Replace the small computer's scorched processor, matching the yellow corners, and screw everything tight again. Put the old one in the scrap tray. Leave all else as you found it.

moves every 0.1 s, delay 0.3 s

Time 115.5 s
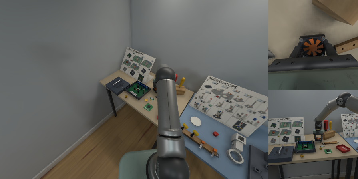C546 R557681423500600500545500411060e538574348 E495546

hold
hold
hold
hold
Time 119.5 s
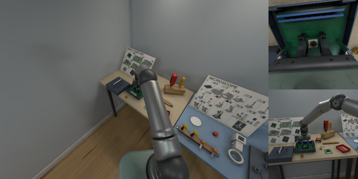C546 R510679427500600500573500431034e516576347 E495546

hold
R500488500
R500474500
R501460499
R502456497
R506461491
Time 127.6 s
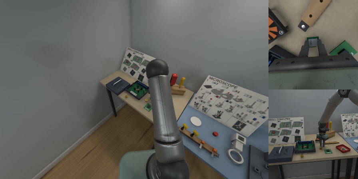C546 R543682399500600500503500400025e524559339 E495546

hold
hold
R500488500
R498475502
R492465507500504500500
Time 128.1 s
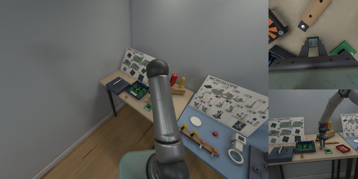C546 R543682399500600500503500400025e524558339 E495546

R485462513499509500500
R475464520499516500500
R468469525500522500500
R465471529500525500500
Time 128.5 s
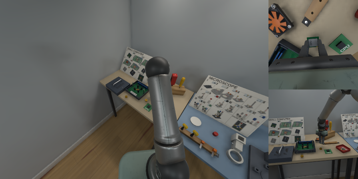C546 R541673400500600500501500400025e522554335 E495546

R465471530500525500500
R465472529500524500500
R466475527500523500500
R472485523500521500500
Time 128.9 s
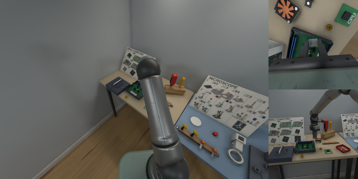C546 R529658411500600500470500405025e513555334 E495546

R478497518500518500500
R485512513501510500500
R490523508501503500500
R496524504
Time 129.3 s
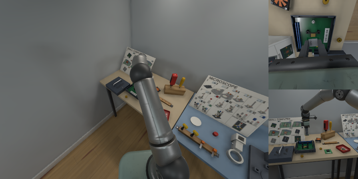C546 R514648422500600499439500421025e506562337 E495546

R499519502
R500511500
hold
hold
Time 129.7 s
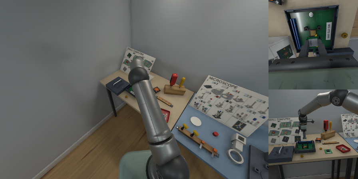C546 R510656427501600500432500427025e504569341 E495546

hold
hold
R500508500
R500517500
R500523500500501501500
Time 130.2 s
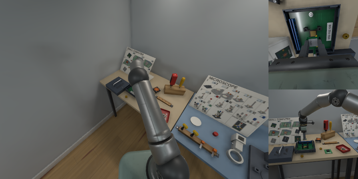C546 R510658427501600500432500427025e504570341 E495546

R500525500
R501525500
R500525500
R500519500
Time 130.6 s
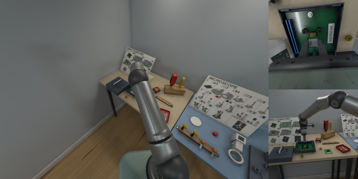C546 R510666427500600500431500427025e504573342 E495546

R500513500
R500506500
R500502500
hold
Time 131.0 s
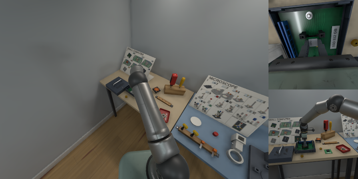C546 R510675426500600500431500427025e504578345 E495546

hold
R500502500
R500504500
R500504500500501499500
R500503500
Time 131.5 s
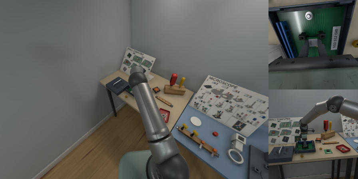C546 R510676427500600500431500427025e504579345 E495546

R500502500500500500500
R500502500
hold
hold
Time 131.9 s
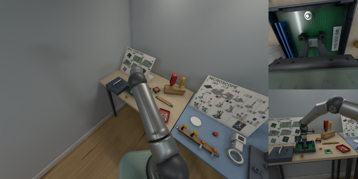C546 R510678427501600500431500428025e503580345 E495546

R500501500500500500522
hold
hold
hold
hold
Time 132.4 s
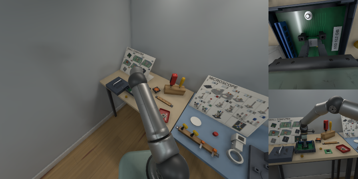C546 R510678427500600500431500428039e503580345 E495546

hold
R500489500
R500476500
R501464500
R503459500
R508464499
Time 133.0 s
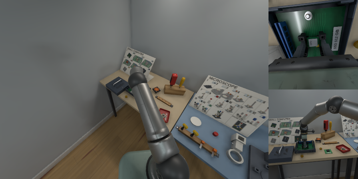C546 R510677426500600500431500428047e503579345 E495546

R515473499500501500529
R526485499500505500500
R536495498500509500500
R543504497499511500500
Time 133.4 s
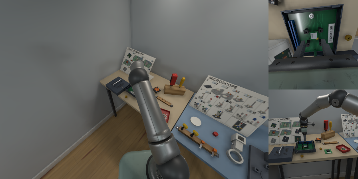C546 R511662427500600500431500428047e505571342 E495546

R547508497499511500500
R549510496500510500500
R549510496500510500500
R547510497500510500500
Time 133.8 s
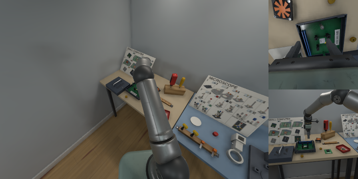C546 R526657425500600500423500436076e511568342 E495546

R542509497500509500500
R531506498500506500500
R519504499500504500500
R509502499
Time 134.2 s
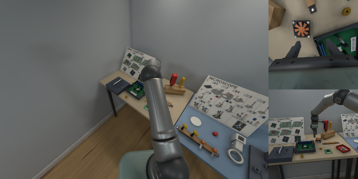C546 R548662424500600500414500449076e520569345 E495546

hold
hold
hold
R499512500
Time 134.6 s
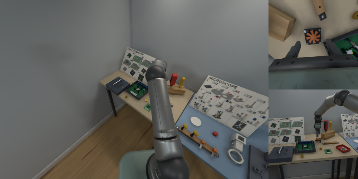C546 R557664423500600499411500455076e525570346 E495546

R500524500
R500532501
R500533500501500500500
R500528500
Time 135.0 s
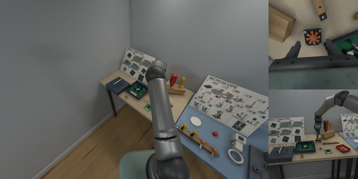C546 R557667423500600499411500455076e525571347 E495546

R500519500
R500509500
hold
hold
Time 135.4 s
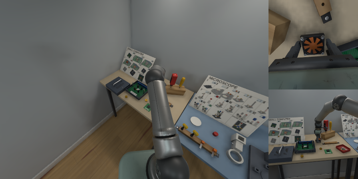C546 R557680423500600500411500455076e526578349 E495546

R500499500500500500460
R500500500500500500460
R500500500500500500460
R500500500500500500490
R500500500500500500490
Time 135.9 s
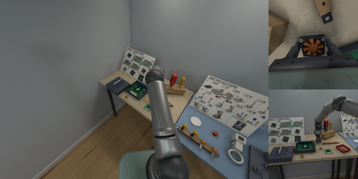C546 R557681423500600500411500455067e526579350 E495546

R500500500500500500490
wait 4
R500488500
R500474500
R498461500
R494457500
R485461501500498500500
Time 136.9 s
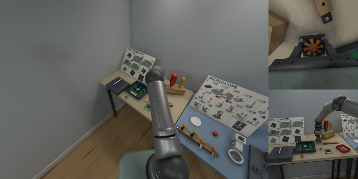C546 R557680423500600500411500455060e526578349 E495546

R474470502500495500500
R462482503500491499500
R452490504499489499500
R447493504499489500500
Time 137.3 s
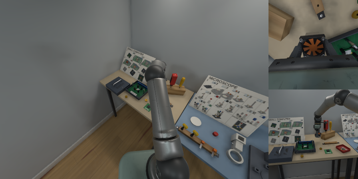C546 R554662423500600501411500454060e523569345 E495546

R448495503500489500500
R449495503500489501500
R451496503500489501500
R462500503500491500500
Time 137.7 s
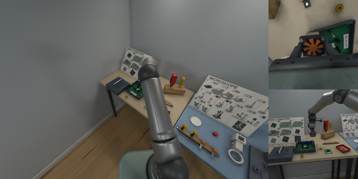C546 R537657425501600500418500443060e515567342 E495546

R473504502500494500500
R485510501
R494513500
R499509500
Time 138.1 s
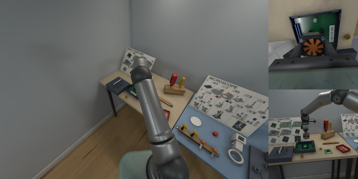C546 R515655426500600500429500430060e507568341 E495546

hold
hold
hold
R501508500
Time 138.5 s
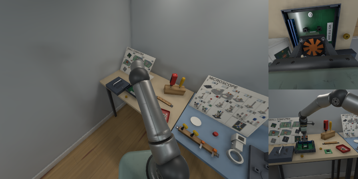C546 R510660426500600500431500427060e505571342 E495546

R500516500
R500519500
R500517501
R500516500
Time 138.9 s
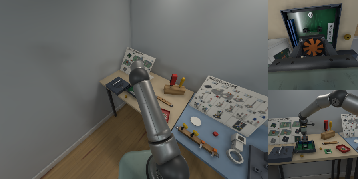C546 R510663427500600500431500428060e505571342 E495546

R500514500
R500512500501499500500
R500511500
R500507500
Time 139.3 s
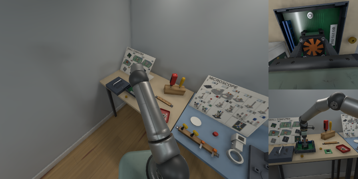C546 R510670427500600500431500428060e505575344 E495546

hold
R500500500
hold
R500499499
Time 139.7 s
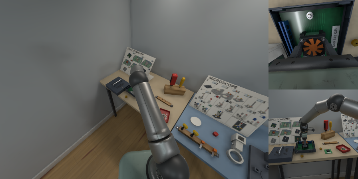C546 R510674427500600500432500427060e504577345 E495546

R501500499500501499500
R501500500
R501500500500500500500
R500500500
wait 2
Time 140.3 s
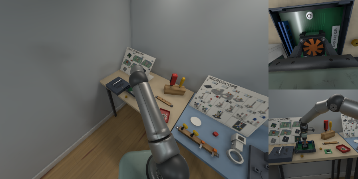C546 R510675427500600500431500427060e504578345 E495546

hold
R500501500
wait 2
R500500500
R499499500
hold
R499499499
R500500499
R501500499500499500500
R501500500
R501500500500500500500
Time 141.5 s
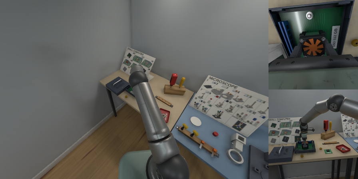C546 R510675426500600500431500427060e504577345 E495546

hold
R500501501500501499500
R500501500500500499500
R499501500501499500500
hold
